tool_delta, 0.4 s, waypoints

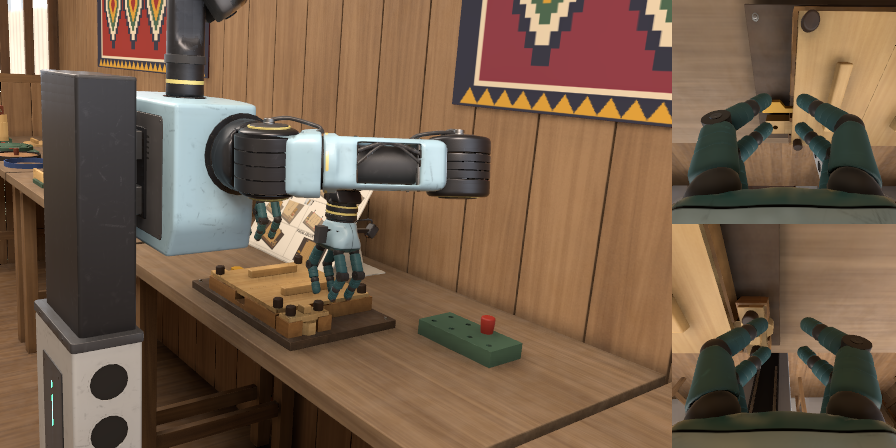R 18 403 1243, -5 100 -6, 61 -2 -79, 32, tips 19 -24 131, 19 25 131, -19 24 131, -19 -24 131. L -154 379 1572, 0 100 0, 59 0 -81, 25, tips 18 20 131, 19 -21 131, -19 -21 131, -19 21 131. Base. Camera 1313, 1 22 98, 100 -6 0

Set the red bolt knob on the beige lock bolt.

R606561494508498583499t500501500i500500500m500500500r500500500 L500500500t500500500i500500500m500500500r500500500 B500500500
